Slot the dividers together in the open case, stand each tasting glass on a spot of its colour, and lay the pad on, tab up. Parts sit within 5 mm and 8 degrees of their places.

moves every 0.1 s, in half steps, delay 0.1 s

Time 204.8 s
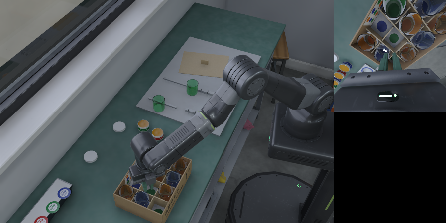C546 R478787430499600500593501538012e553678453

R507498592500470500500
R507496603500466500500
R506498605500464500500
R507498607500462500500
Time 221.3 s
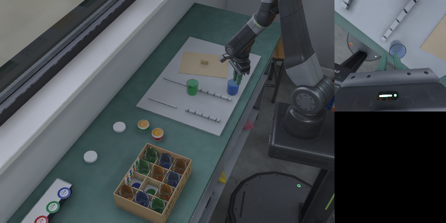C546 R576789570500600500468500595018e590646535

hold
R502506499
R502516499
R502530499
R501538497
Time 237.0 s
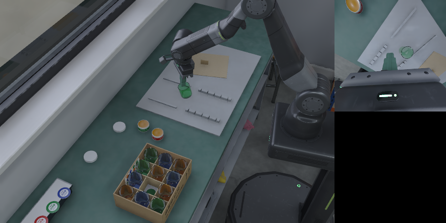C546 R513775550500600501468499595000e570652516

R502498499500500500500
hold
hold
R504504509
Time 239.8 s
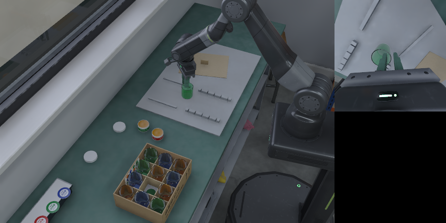C546 R517798577500600500468500595018e559668536

R502498499
hold
hold
hold
R500486500
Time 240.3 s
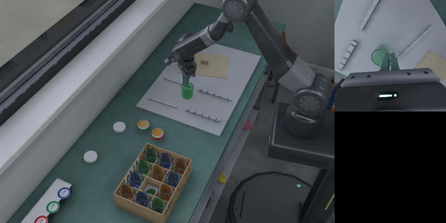C546 R517798577500600500468500595005e559667536

R499470498
R501442497
R501418491
R496410474
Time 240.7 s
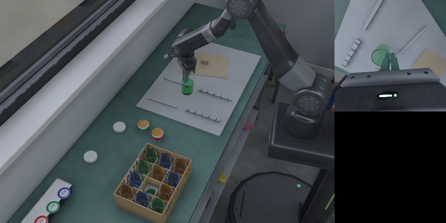C546 R517789577499600500468500595004e562664534

R487420451
R477446423
R474472403499500498500
R473490395
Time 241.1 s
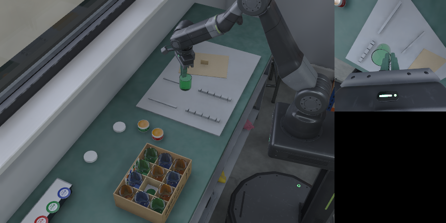C546 R513775564500600500468500595004e569655524

R470496394
R470498394
R470500394
R470498394
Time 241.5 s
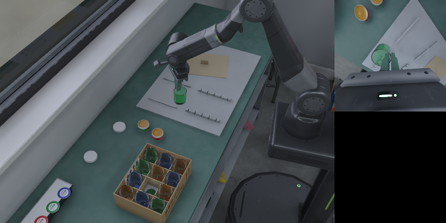C546 R506774541500600500468500595004e567653512

R470498394498500501500
R471498395
R473498395
R472498393
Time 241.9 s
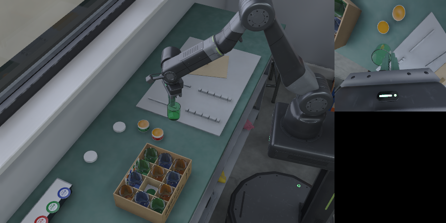C546 R499774518500600500468500595004e565653501

R471500395
R471500395
R471498395
R471496395
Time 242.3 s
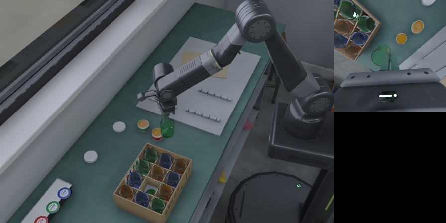C546 R492774495500600500468500595004e563655489

R471498395
R471498395
R471498397497500499500
R471498397
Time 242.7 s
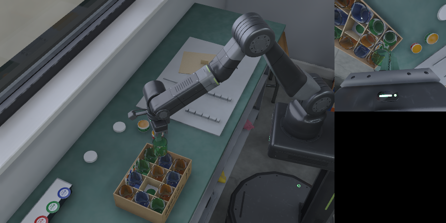C546 R485774472500600500468500595004e560659478

R471498397498500501500
R474500403
R476502415
R485506441
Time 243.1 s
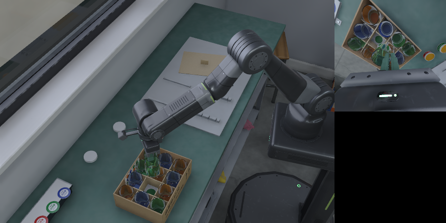C546 R479775450501600499468501595004e556666467

R493508466
R497504488
R501500497
hold
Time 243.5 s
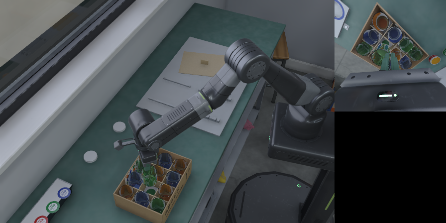C546 R476776443500600499468501595004e554671462

hold
hold
hold
R504498505
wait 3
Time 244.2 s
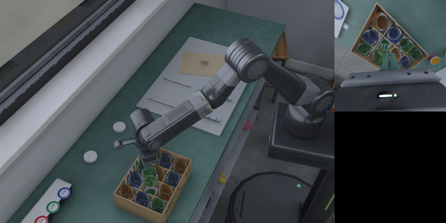C546 R477776444500600499468501595004e555670462

R503506501
R503518501
R503534501
R501546502
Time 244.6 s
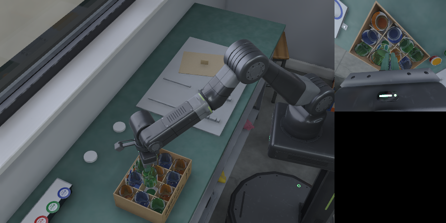C546 R477779444500600499468501595004e554671462

R503552501
R503550501
R503542501
R501534502
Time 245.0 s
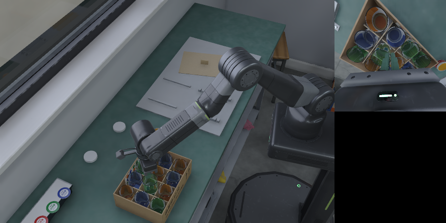C546 R477791444501600499468501595004e550677460

R503526501
R503516501
R503506501
hold
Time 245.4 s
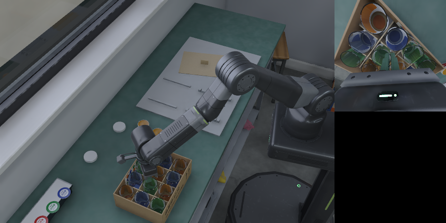C546 R477796444500600499468501595004e548680459

hold
hold
R503498501500500500510
R503498501500500500507
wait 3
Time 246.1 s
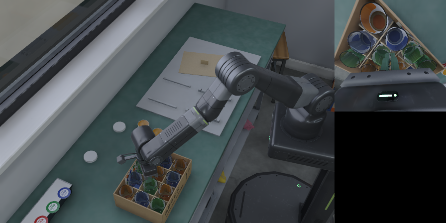C546 R477796444500600499468501595011e548680459

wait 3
R503486501
R503470501
R506454509
R508450520
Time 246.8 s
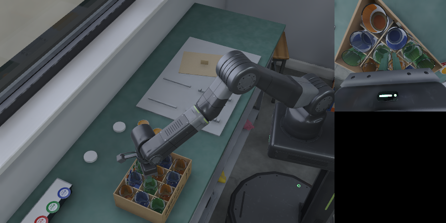C546 R477794444501600499468501595011e549679459

R516464545500504500500
R526482569500506500500
R533494588500508500500
R538498599500508500500
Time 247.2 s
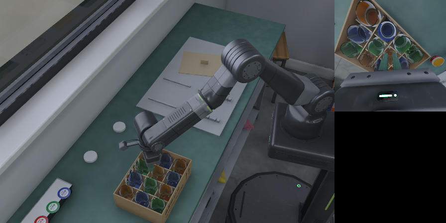C546 R480786453500600499470501595011e553671465

R539498603500508500500
R539498603500508500503
R539498601500508500500
R537498602502508499500
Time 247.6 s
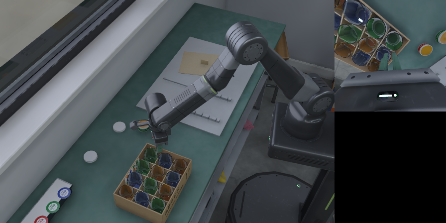C546 R488786474500600499476501597011e555664476

R538498603502508499500
R539498603500508500500
R539498603500508500500
R539498603502508499500
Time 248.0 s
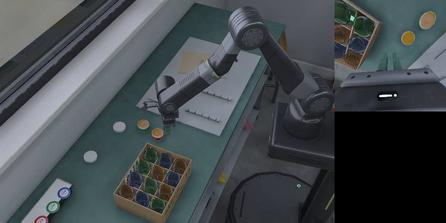C546 R496786496500600499482501598014e558659488

R537498602502508499500
R537498602500508500500
R539500601501508502500
R539498601503508501500
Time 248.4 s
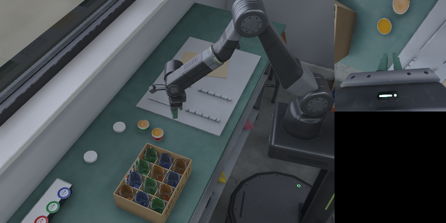C546 R504786519500600499488502599014e561657500

R539498601502508499500
R537498602502508499503
R537498602500508500500
R539498601500508500500
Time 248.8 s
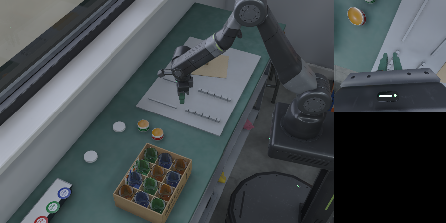C546 R512786541500600499494501600014e563656512

R539500601502508499500
R539500601502508499500
R539498601502508499500
R537498602502508499500
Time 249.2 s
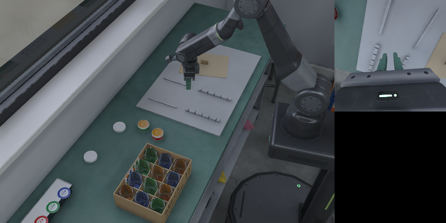C546 R520786563500600499500501600017e566657525

R538500599502508499500
R538500599501508502500
R536498600501508502500
R539498601502508499500
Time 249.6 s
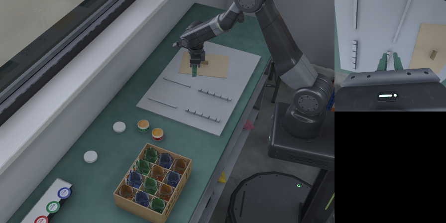C546 R528786585500600499506501600017e570659538

R539498601502508499500
R538498599502508499503
R537498597502508499500
R537498597500508500500
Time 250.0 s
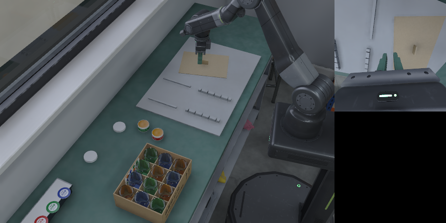C546 R537786608500600500512500599017e574664550

R535502592500508500500
R530506579502508499500
R520512550
R510516526503502501500
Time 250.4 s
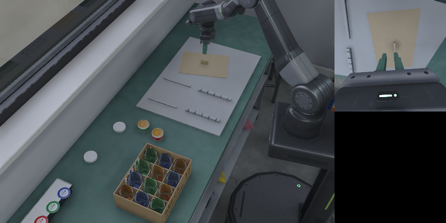C546 R544787628500600499518501598020e577672562

R504510509
hold
R501498497500500500500
hold
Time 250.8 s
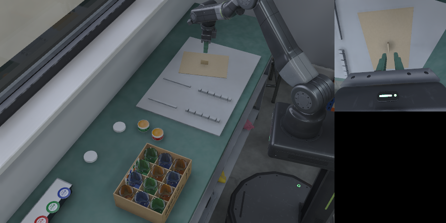C546 R545789631500600500519500598020e577674565

R501500497
R500510494
R498522490
R497538493
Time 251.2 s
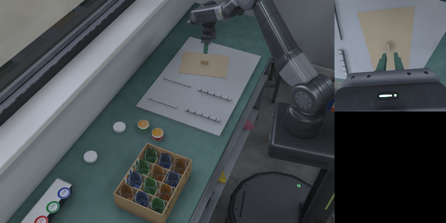C546 R545791631500600500519500598020e577675565

R499550496
R501556497
R501554497
R501542497
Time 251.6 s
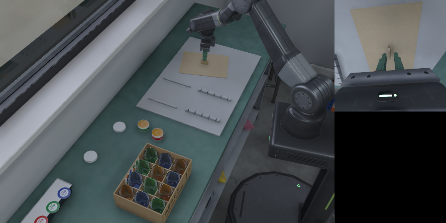C546 R545803630500600500519500598020e574680568

R501530497
R501516497
hold
hold
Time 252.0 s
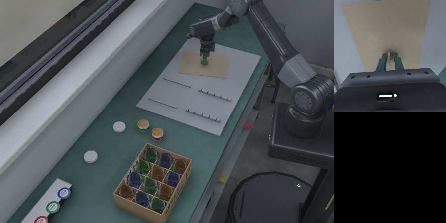C546 R545809630500600500519500598020e572685570

R501496497500500500480
hold
hold
hold
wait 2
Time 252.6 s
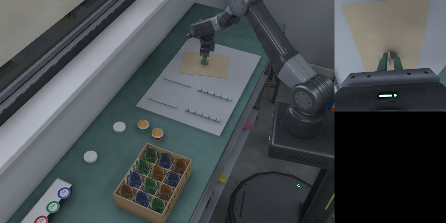C546 R545808630500600500519500598006e572685570

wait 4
R500498496
hold
R500498496
hold
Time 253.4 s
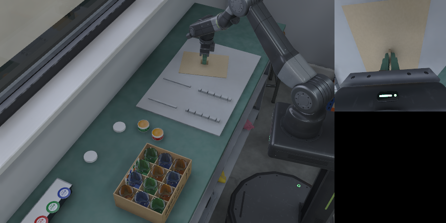C546 R545808630500600500519500598005e572685570

hold
R501484497
R501468497
R501440497
R501420493
